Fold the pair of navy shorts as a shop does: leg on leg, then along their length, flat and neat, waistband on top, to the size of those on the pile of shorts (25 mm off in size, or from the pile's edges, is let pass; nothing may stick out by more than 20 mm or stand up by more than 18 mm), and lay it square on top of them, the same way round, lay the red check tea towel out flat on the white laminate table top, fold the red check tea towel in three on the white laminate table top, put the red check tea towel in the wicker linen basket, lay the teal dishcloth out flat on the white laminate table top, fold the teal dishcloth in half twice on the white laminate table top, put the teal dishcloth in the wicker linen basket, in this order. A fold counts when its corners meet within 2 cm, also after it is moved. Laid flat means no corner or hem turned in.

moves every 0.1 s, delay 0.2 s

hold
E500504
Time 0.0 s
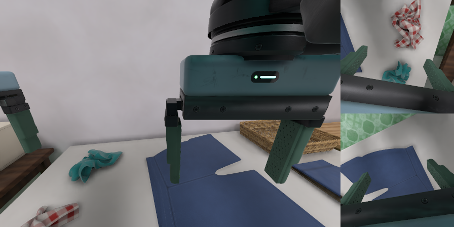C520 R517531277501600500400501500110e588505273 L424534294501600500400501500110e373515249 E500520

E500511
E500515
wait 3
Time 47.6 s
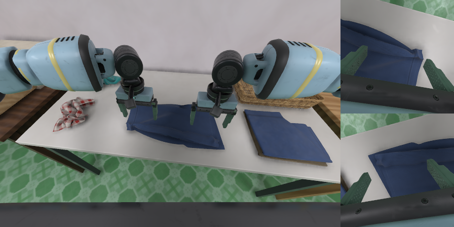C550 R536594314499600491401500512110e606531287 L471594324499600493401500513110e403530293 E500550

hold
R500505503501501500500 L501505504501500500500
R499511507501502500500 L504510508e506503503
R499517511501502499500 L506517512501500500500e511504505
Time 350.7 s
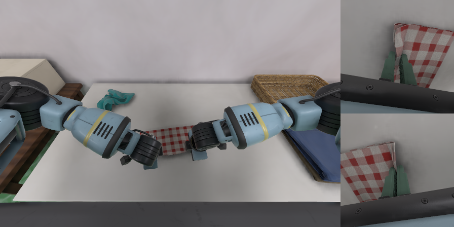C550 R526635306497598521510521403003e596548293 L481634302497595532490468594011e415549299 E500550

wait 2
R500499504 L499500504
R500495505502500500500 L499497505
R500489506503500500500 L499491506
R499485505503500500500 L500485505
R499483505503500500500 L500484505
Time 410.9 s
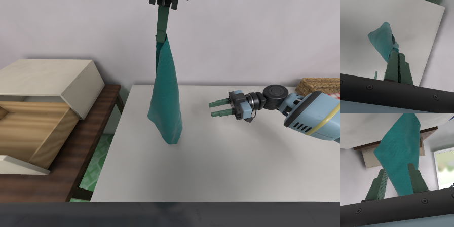C550 R542593331406534503497500400041e629563262 L494528333484597518506483598002e439496288 E500550

hold
hold
hold
hold
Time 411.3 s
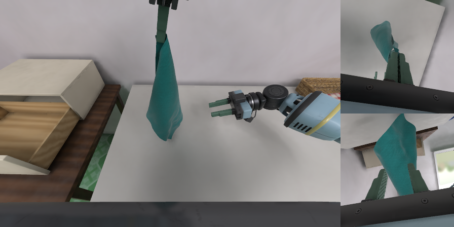C550 R542593331406534503497500400041e629563262 L494528333484597518506483598002e439496288 E500550

hold
hold
hold
hold
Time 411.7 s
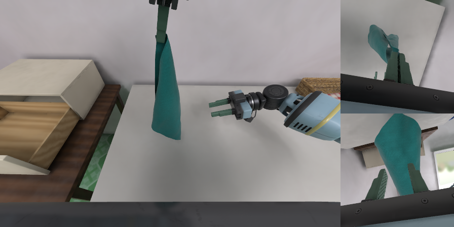C550 R542593331406534503496500400041e629563262 L494528333484597518506483598002e439496288 E500550

hold
hold
hold
hold
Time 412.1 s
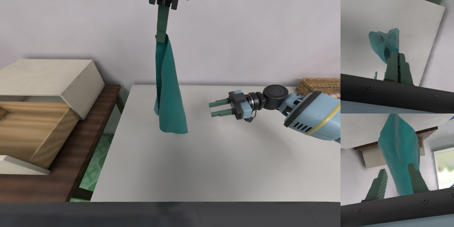C550 R542593331406534503497500400041e629563262 L494528333484597518506483598002e439496288 E500550

hold
hold
hold
hold
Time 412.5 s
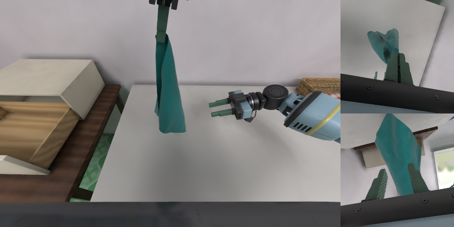C550 R542593331406534503497500400041e629563262 L494528333484597518506483598002e439496288 E500550

hold
hold
hold
hold
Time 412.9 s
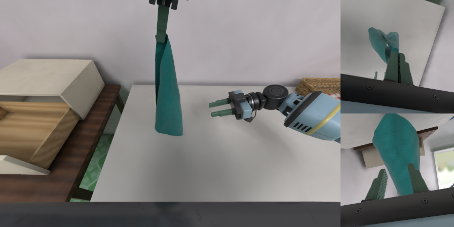C550 R542593331406534503497500400041e629563262 L494528333484597518506483598002e439496288 E500550

hold
hold
hold
hold
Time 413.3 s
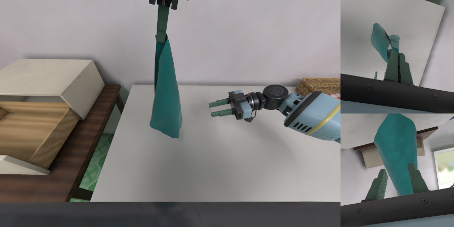C550 R542593331406534503497500400041e629563262 L494528333484597518506483598002e439496288 E500550

hold
hold
hold
hold
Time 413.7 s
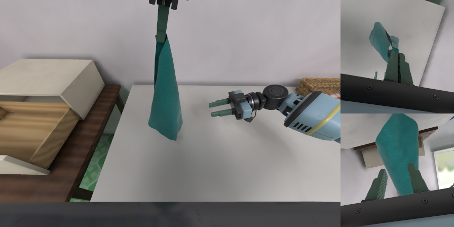C550 R542593331406534503497500400041e629563262 L494528333484597518506483598002e439496288 E500550

hold
hold
hold
hold
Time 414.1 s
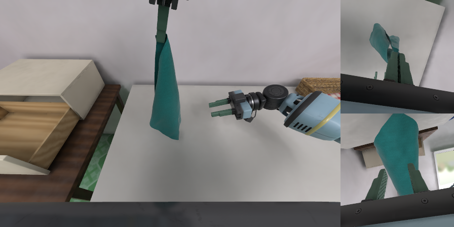C550 R542593331406534503497500400041e629563262 L494528333484597518506483598002e439496288 E500550

hold
hold
hold
hold
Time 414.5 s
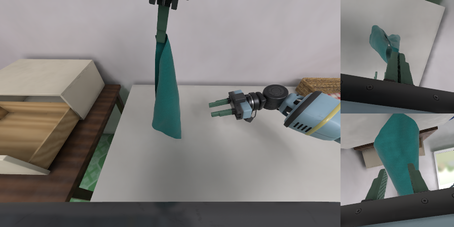C550 R542593331406534503497500400041e629563262 L494528333484597518506483598002e439496288 E500550

hold
hold
hold
hold
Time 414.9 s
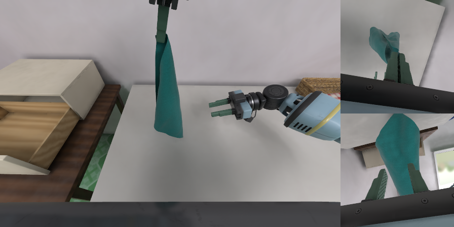C550 R542593331406534503497500400041e629563262 L494528333484597518506483598002e439496288 E500550

hold
hold
hold
hold
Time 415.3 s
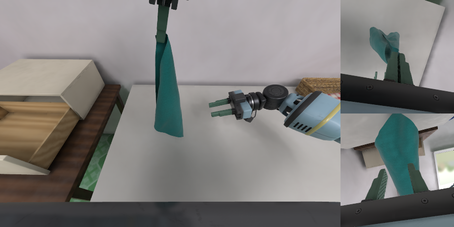C550 R542593331406534503497500400041e629563262 L494528333484597518506483598002e439496288 E500550

hold
hold
hold
hold
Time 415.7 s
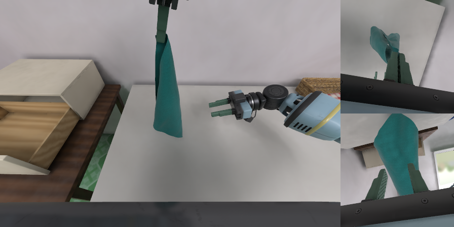C550 R542593331406534503497500400041e629563262 L494528333484597518506483598002e439496288 E500550

hold
hold
hold
hold
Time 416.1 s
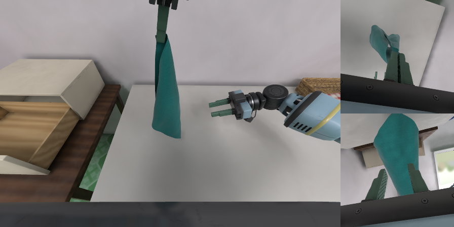C550 R542593331406534503497500400041e629563262 L494528333484597518506483598002e439496288 E500550

hold
hold
hold
hold
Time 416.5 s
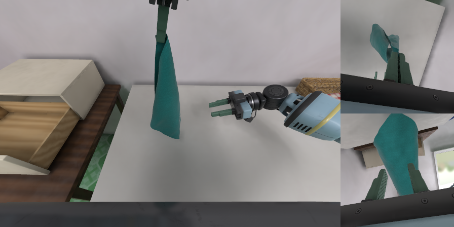C550 R542593331406534503497500400041e629563262 L494528333484597518506483598002e439496288 E500550

hold
L500500500501497499500
L500500500501493498500
L500500500501489497500
L500500500501486496500
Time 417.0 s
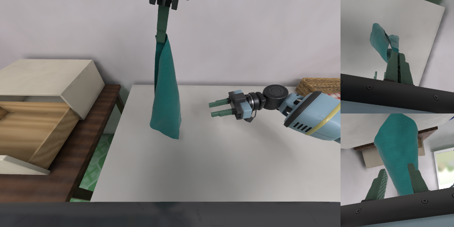C550 R542593331406534503497500400041e629563262 L494528333484597518506483598002e439496288 E500550

L500500500502484495500e498497498
L500500500502484495500
L500499499502484495500
L500499500502484495500
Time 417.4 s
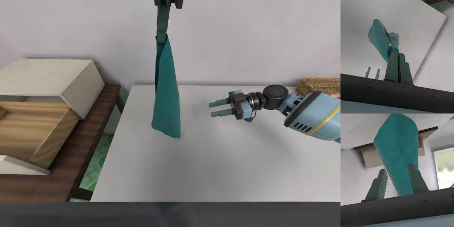C550 R542593331406534503497500400041e629563262 L494528333486598517484481597002e438496287 E500550

L500500500502484496500
L500501500502484496500
L500500500502484495500
L500500500502484495500e496496498
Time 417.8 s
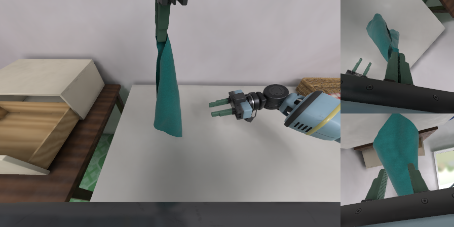C550 R542592331406534503497500400041e629563262 L494527333489598516463481591002e437495287 E500550

L500500500502484495500
L500500500502484495500
L499500500501484495500
L500500501501484496500
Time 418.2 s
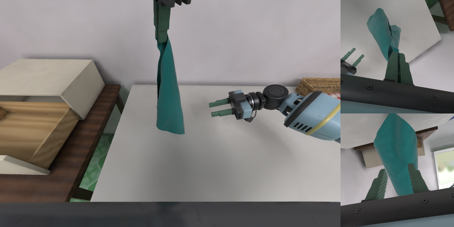C550 R542593331406534503496500400041e629563262 L494528333492598517438482577002e435494287 E500550

L500500501502484496500
L501500500502485495500
L500499500501485495500e496496497
L500500500500484495500
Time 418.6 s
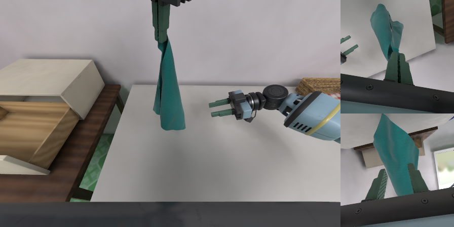C550 R542593331406534503496500400041e629563262 L494528333494598517421485559002e434494286 E500550

L500500500499484495500
L500500499499484496500
L499499500499484496500
L500499500499484495500
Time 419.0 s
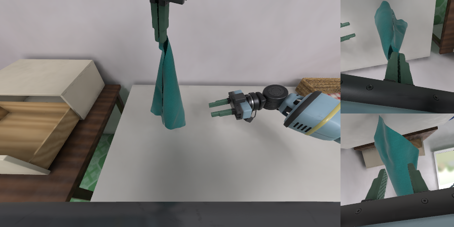C550 R542593331406534503496500400041e629563262 L494528333497599516408491539002e432494286 E500550

L500500500499484495500
L500500500500484495500
L500500500500484496500e497497497
L500500500499484496500
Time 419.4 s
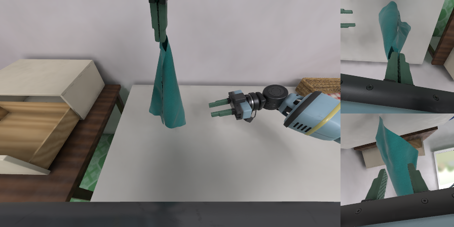C550 R542593331406534503497500400041e629563262 L494528333500599514401498515002e431494286 E500550

L500500500499484495500
L500500500499484495500
L500500500499484495500
L500500500499484495500
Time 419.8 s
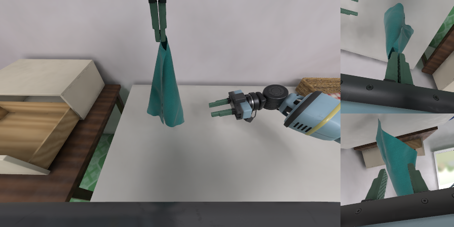C550 R542593331406534503497500400041e629563262 L494528333504599513401505491002e430493285 E500550

L500500500500484496500e496496496
L500500500500485496500
L500500500499488496500
L500500500499491497500
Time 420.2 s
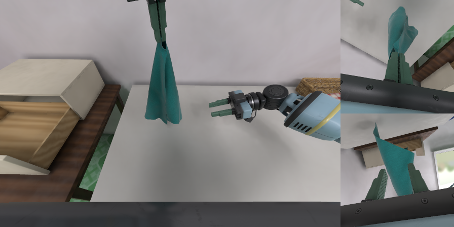C550 R542593331406534503497500400041e629563262 L494528333507599513406511467002e428492284 E500550

L500500500500495499500
hold
R500500500
hold
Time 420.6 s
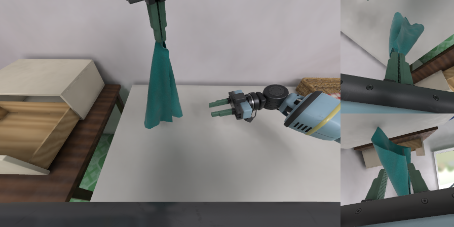C550 R542593331406534503497500400041e629563262 L494528333509599513412514454002e427492284 E500550

hold
hold
hold
hold
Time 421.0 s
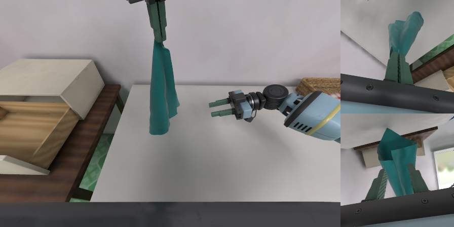C550 R542593331406534503496500400041e629563262 L494528333509599514412514455002e427491284 E500550

hold
hold
hold
hold
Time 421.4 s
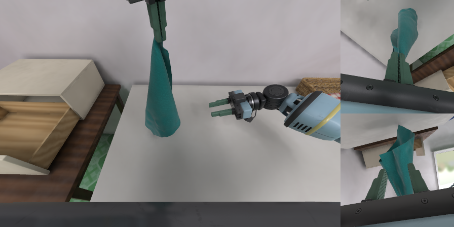C550 R542593331406534503496500400041e629563262 L494528333509599514412514455002e427492284 E500550

hold
hold
hold
hold
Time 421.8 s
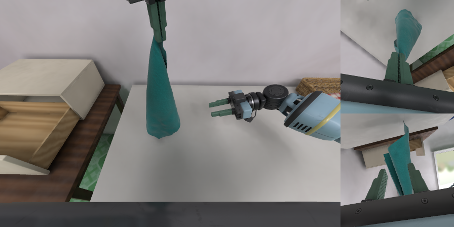C550 R542593331406534503497500400041e629563262 L494528333509599514412514455002e427492284 E500550

hold
hold
hold
hold
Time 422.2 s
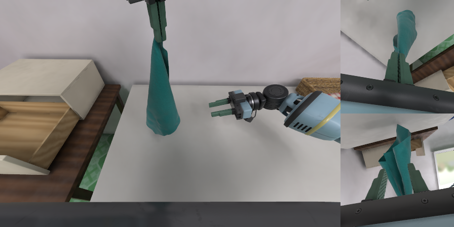C550 R542593331406534503497500400041e629563262 L494528333509599514412514455002e427492284 E500550

hold
hold
hold
hold
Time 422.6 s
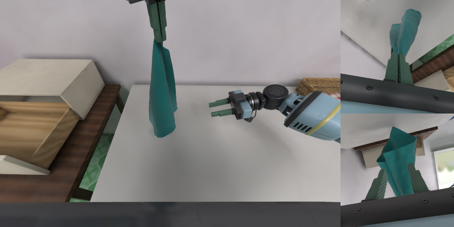C550 R542593331406534503497500400041e629563262 L494528333509599514412514455002e427492284 E500550

hold
hold
hold
hold
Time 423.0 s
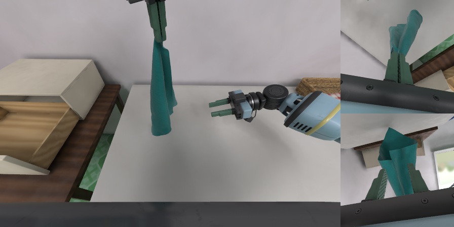C550 R542593331406534503497500400041e629563262 L494528333509599514412514455002e427492284 E500550

hold
hold
hold
hold
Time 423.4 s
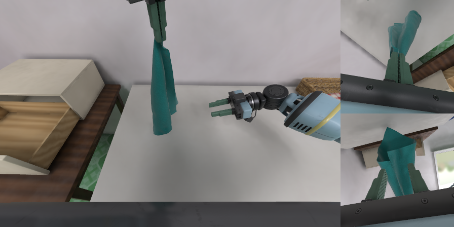C550 R542593331406534503497500400041e629563262 L494528333509599514412514455002e427492284 E500550

hold
hold
hold
hold
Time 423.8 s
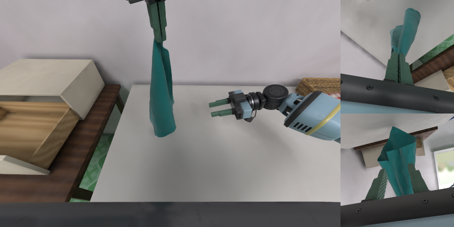C550 R542593331406534503497500400041e629563262 L494528333509599514412514455002e427492284 E500550

hold
hold
hold
hold
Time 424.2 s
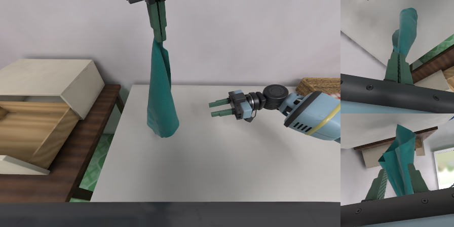C550 R542593331406534503497500400041e629563262 L494528333509599514412514455002e427492284 E500550

hold
hold
hold
hold
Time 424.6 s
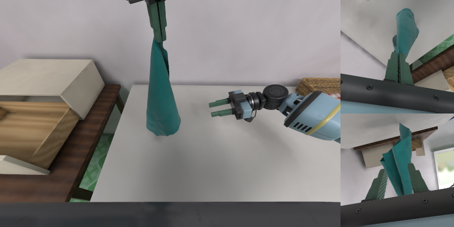C550 R542593331406534503497500400041e629563262 L494528333509599514412514455002e427492284 E500550

hold
hold
hold
hold
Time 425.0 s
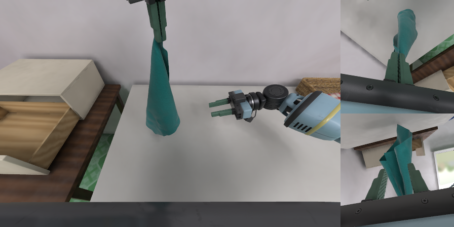C550 R542593331406534503497500400041e629563262 L494528333509599514412514455002e427492284 E500550

hold
hold
hold
hold
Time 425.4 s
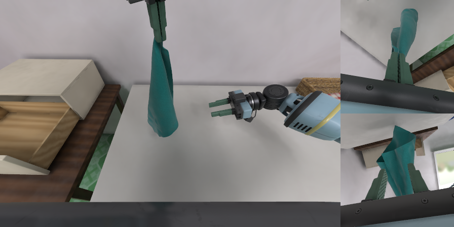C550 R542593331406534503497500400041e629563262 L494528333509599514412514455002e427492284 E500550

hold
hold
hold
hold
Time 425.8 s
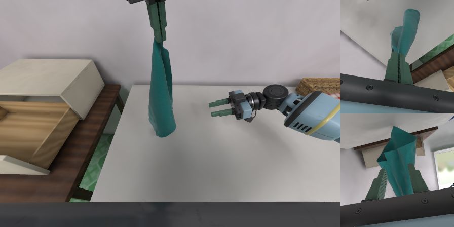C550 R542593331406534503497500400041e629563262 L494528333509599514412514455002e427492284 E500550

hold
hold
hold
hold
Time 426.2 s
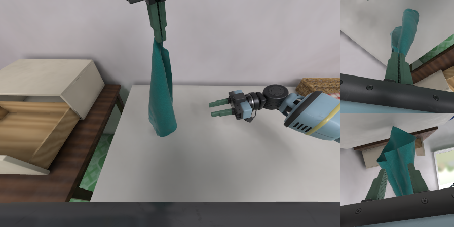C550 R542593331406534503497500400041e629563262 L494528333509599514412514455002e427492284 E500550

hold
hold
hold
hold
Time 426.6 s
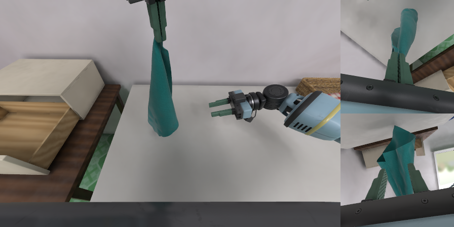C550 R542593331406534503497500400041e629563262 L494528333509599514412514455002e427492284 E500550

hold
hold
hold
hold
